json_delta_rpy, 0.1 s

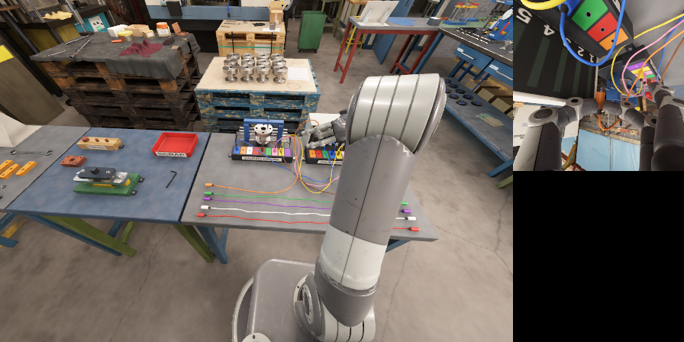R 701 -29 169, 52 58 -63, -75 66 -1, 7, tips 0 -13 159, 30 95 176, 0 17 160, -30 94 177. Base. Camera 16 167 676, 63 9 -77, 14 -99 0

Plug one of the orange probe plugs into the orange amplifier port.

{"arm": {"position": {"x": -4.1, "y": -0.1, "z": -18.7}, "rotation": {"roll": 0.2, "pitch": -0.1, "yaw": 2.9}, "grip": 0.00}}
